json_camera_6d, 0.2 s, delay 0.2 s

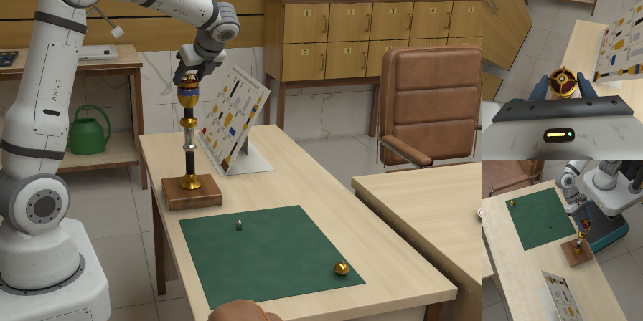R -139 -215 1343, -43 45 78, 80 -22 56, 56. Camera 651, 1 -93 -37
{"arm": {"position": [-0.139, -0.215, 1.343], "rotation": [-0.422, -0.868, 0.262, 0.798, -0.218, 0.562], "gripper": 0.056}}

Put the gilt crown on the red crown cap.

{"arm": {"position": [-0.139, -0.207, 1.346], "rotation": [-0.422, -0.868, 0.262, 0.798, -0.218, 0.562], "gripper": 0.071}}
